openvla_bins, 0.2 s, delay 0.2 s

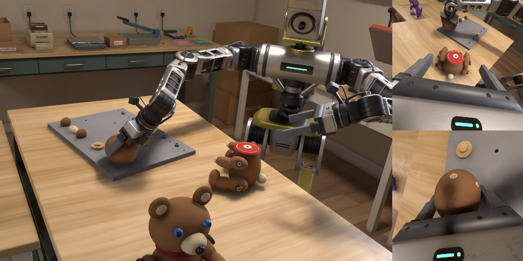R -230 59 1230, -64 64 43, 46 -13 88, 94. L 262 -14 1111, -88 20 42, 34 -36 87, 110. Base. Camera 625, 8 -91 -40

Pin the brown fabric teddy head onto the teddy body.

148 114 123 132 113 112 194 128 128 128 128 128 128 255 128 128 128
